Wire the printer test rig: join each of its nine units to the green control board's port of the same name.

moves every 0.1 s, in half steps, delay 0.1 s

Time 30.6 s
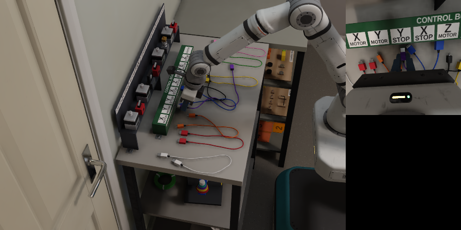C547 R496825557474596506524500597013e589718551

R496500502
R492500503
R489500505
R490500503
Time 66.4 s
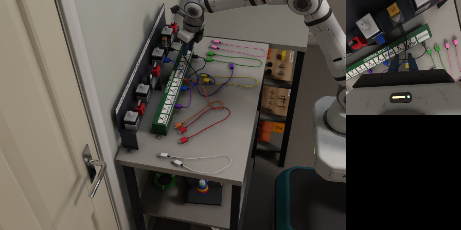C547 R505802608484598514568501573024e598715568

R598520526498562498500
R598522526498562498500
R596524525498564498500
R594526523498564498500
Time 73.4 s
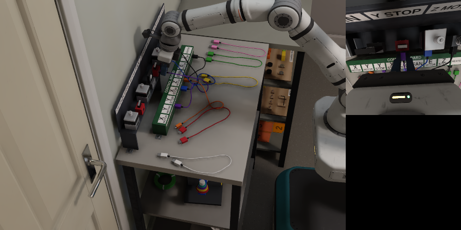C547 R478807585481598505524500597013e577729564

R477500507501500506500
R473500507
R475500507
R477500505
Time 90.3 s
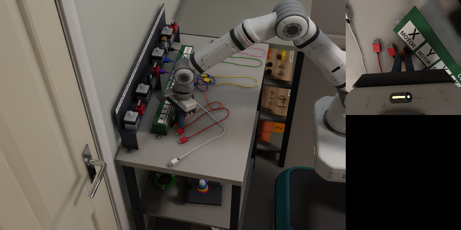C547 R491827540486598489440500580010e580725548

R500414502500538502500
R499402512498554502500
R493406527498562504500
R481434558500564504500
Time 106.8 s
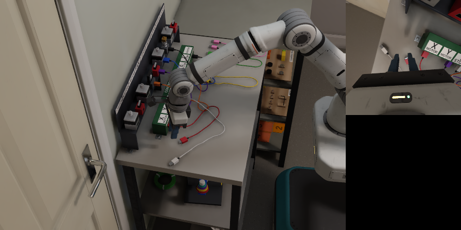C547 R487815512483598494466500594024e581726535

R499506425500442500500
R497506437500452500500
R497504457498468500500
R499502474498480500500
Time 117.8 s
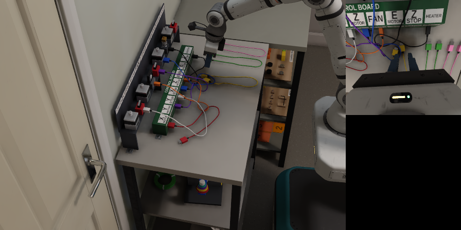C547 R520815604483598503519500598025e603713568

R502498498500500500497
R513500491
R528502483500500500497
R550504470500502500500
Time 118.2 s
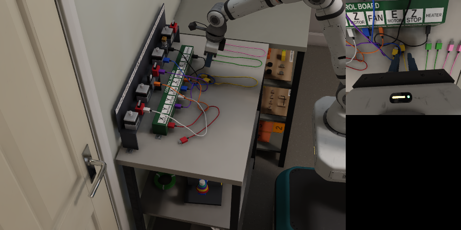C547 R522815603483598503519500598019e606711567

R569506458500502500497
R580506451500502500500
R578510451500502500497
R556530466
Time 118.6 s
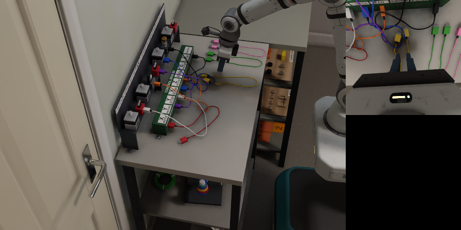C547 R536816595483598504520500598013e617706561

R530548481
R511558495
R502552498
R500538500
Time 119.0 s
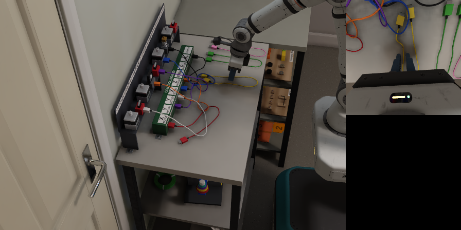C547 R542826591483598504520500598013e615707562

R500526500
R500512500
hold
hold
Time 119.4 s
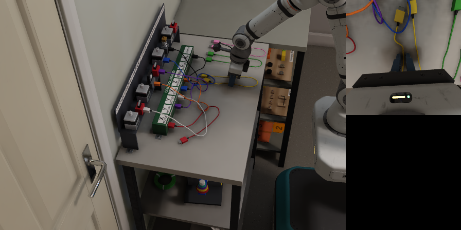C547 R542831591483598504520500598013e612708563

R500500500500500500497
hold
hold
R500498500500500500497
hold
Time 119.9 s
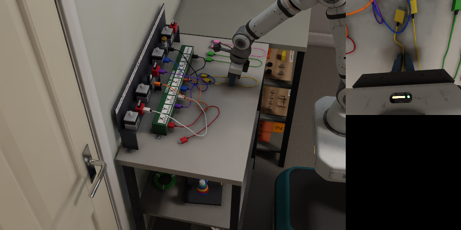C547 R542831591483598504520500598006e612708563

R500498500500500500497
hold
hold
hold
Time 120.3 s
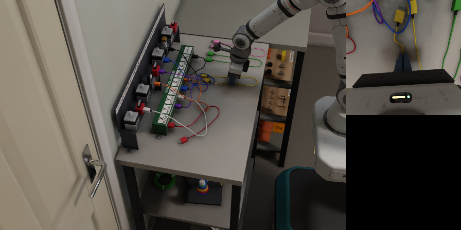C547 R542830591483598504520500598001e612708563

hold
R513498491500494500509
R525496479500488500500
R541496463500480500500
R548498451500474500509
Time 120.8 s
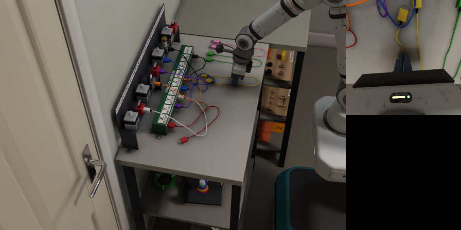C547 R547830587483598502513500599003e616706561

R553500448500472500500
R550500450500474500500
R537502462498482500500
R521502476498488500500
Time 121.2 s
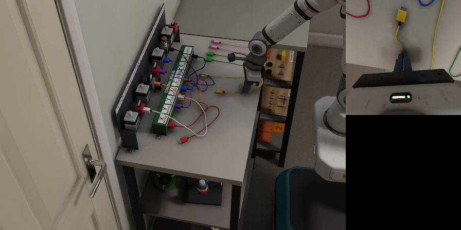C547 R557830578482598499495500600003e625704556

R509502489
hold
hold
hold
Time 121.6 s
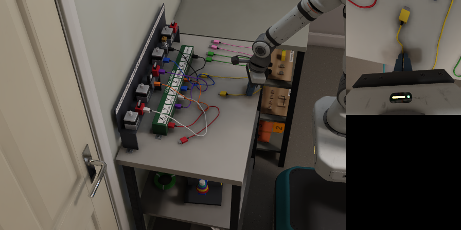C547 R558831576482598498493500600003e626704556

R500500500500500498511
R500500500
hold
hold
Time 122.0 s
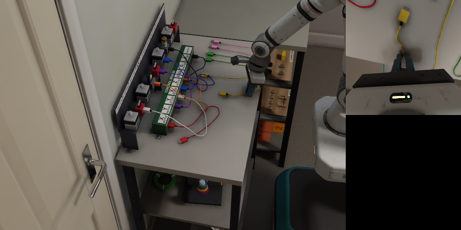C547 R558831576483599499493500600014e625704556

R500492500500502502500
R500476500
R493460507500506500500
R480450520500510500500
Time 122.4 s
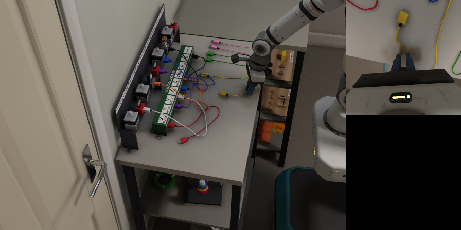C547 R557826577482598499495500600014e629703555

R459458537500512500500
R441474557500514500500
R427490570500514498500
R421496575500514500500
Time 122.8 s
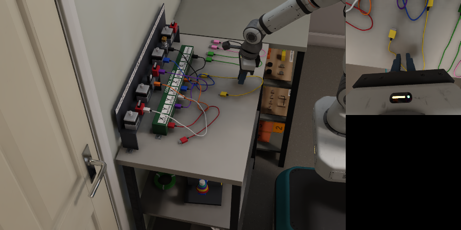C547 R546820587483599500504500600014e622705559

R425496570502512500500
R436494561502512500500
R450496546
R468496530500506500500
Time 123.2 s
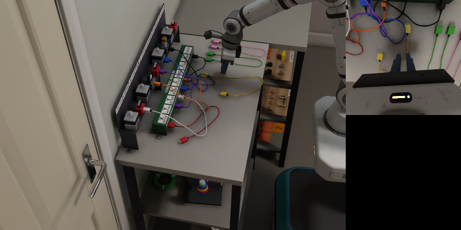C547 R532819600483599502512500599014e611709566

R484498516
R493498505
hold
hold
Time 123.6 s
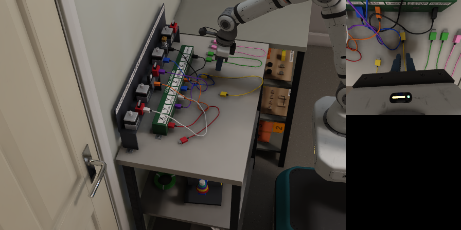C547 R530819602483599502514500599014e609710567

hold
R502514500500504502500
R502528502500508502500
R502544502
R500550500
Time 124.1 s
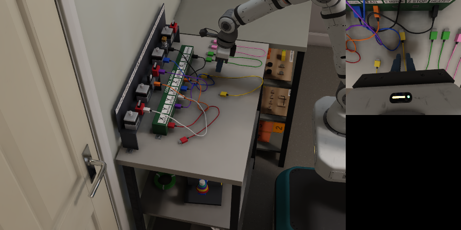C547 R530822602483598503517500599014e607711568

R500544500
R500528500
R502512500
hold
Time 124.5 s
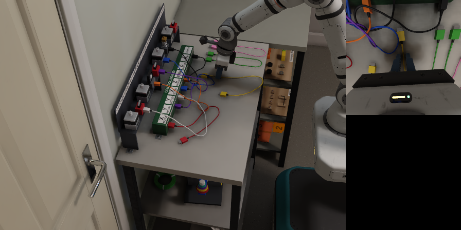C547 R530830602483598503517500599014e603713570

R500500500
R500500500500500500497
R500500500500500500496
hold
hold
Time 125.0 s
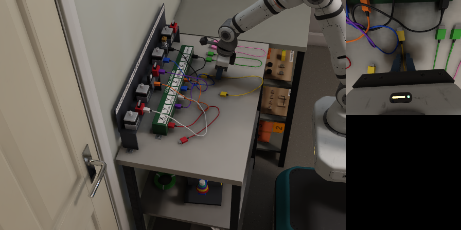C547 R530831602483598503517500599010e603713570

R500500500500500500497
hold
R500500500500500500497
hold
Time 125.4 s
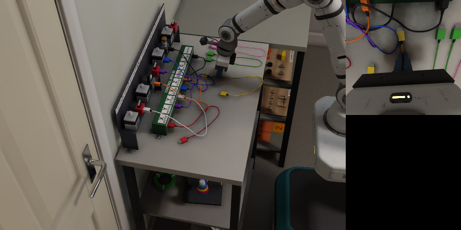C547 R530831602483598503517500599002e603713570

hold
hold
R510498503500506500500
R521496507500512500509
R535496514500518500500
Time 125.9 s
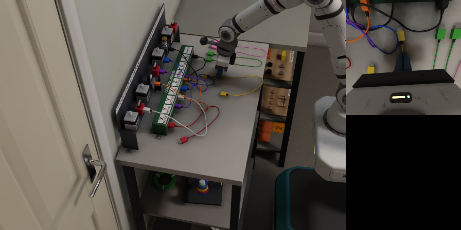C547 R531831603483598503520500598001e605712569

R540500521500522500500
R534502518500518500509
R523500511502512498500
R511498505502506498500
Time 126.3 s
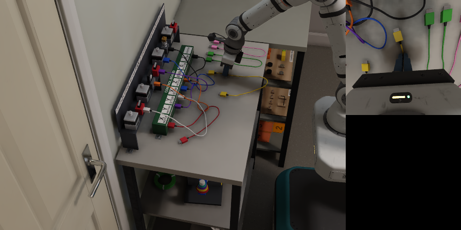C547 R539830606483598505532500595003e608711569

hold
hold
hold
hold
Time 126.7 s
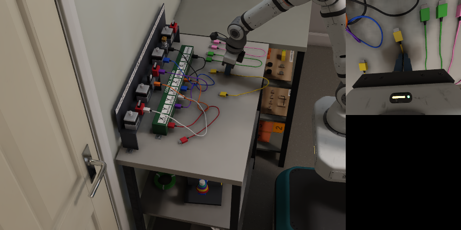C547 R539830606484598507534499594003e608711569

R500500500500500500511
hold
hold
hold
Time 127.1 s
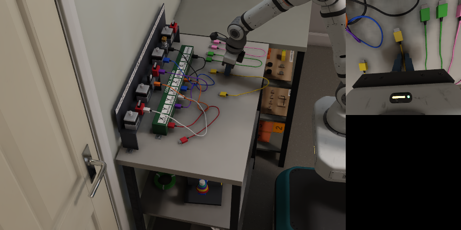C547 R539830606484598507534499594014e608711569

R500498500
R500486500
R502470498
R503450492
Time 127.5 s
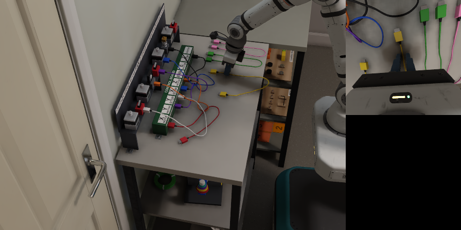C547 R540828606484598507534499594014e610710568

R498438482500502500514
R489448456500512500500
R478468431500522500500
R472486412500526500500
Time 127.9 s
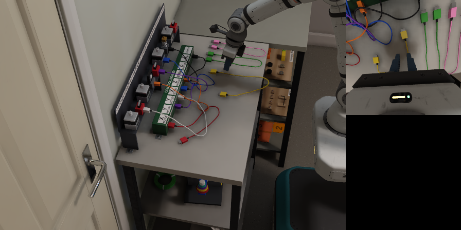C547 R538818598484598508541499591027e615707562

R472496410498526500500
R475500421498522500500
R478502435500518502500
R483502454500512502500
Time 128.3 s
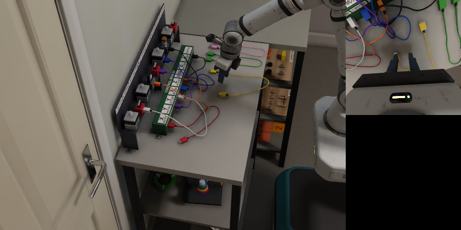C547 R532817582486598511555499583028e614707557

R491500471498508500500
R495500487498504500500
hold
hold
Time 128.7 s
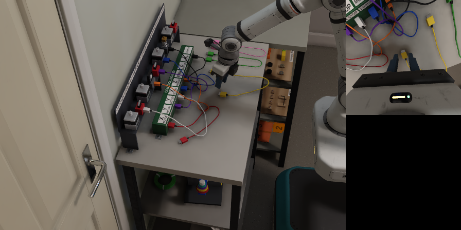C547 R531817578486598510559500581028e613707556

hold
R502504500500496500500
R504508496500488500500
R509514495500480500500
R513518495500474500500
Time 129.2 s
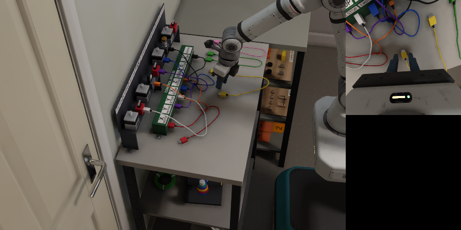C547 R532819577485598509552500585028e613707556

R515522496500472500500
R513526495500474500500
R506534497500482500500
R504542498
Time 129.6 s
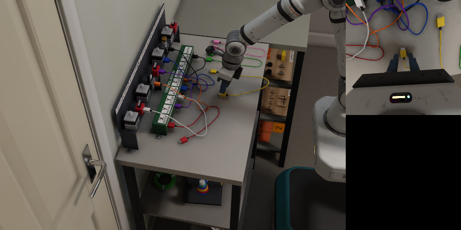C547 R534825576484598507536500593028e612707557

R502536498
R502524498
R500512500
hold
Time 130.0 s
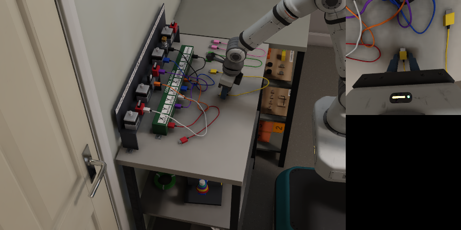C547 R535831576484598506536500593028e609709557

hold
R500498500500500500472
hold
hold
hold
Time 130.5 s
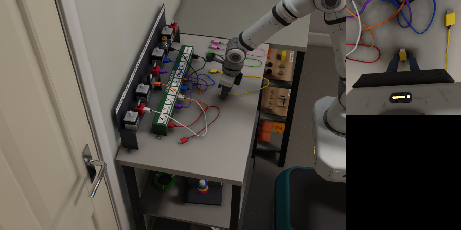C547 R535831576484598506536500593020e609709557

hold
hold
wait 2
R500482500
R500462500
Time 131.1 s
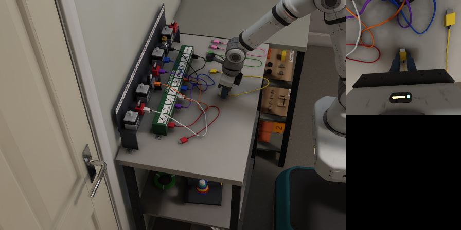C547 R535830576484598506536500593018e609708557

R500434500502498504500
R495418495502496504500
R472420479501494506500
R444438459503492506500
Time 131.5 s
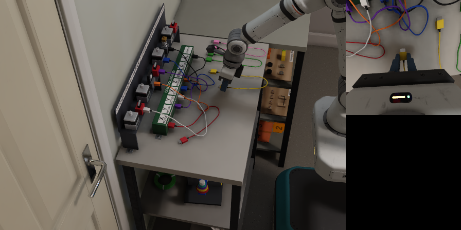C547 R534816575481598507534500594018e618705555

R424466443503492506500
R413488433503494508500
R410500431501494508500
R410502431501494508500
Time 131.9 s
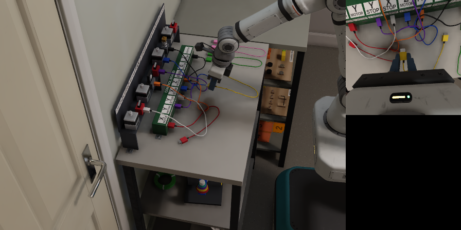C547 R518810563476597508530499596018e610708551

R409500433501494508500
R413500435501494508500
R426508445501494506500
R444516459499496506500
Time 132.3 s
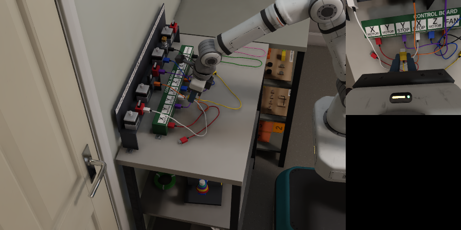C547 R500810549471595508526500597018e598713547

R466530478500498504500
R483542492
R492550499
R496550502
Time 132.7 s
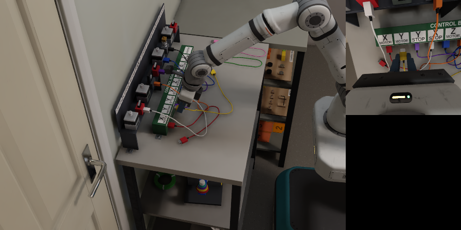C547 R493817545469595508524500597018e591717546

R500542502
R500532500
R500516500
hold
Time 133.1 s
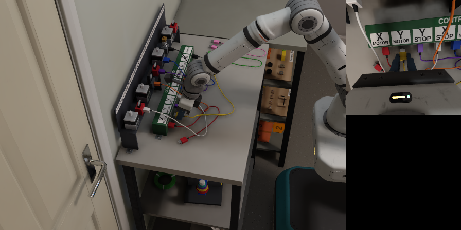C547 R493825545469595508524500597018e588719546

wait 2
R500500500
R498500502
R494500501
R490500503
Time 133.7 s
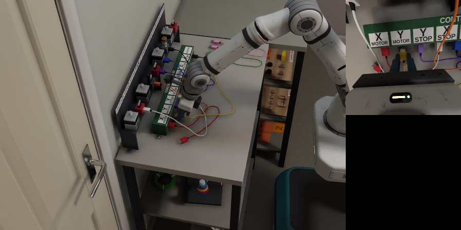C547 R492825546469595508524500597018e587720546

R490500503
R490500503
R490500503
R488500503502500502500
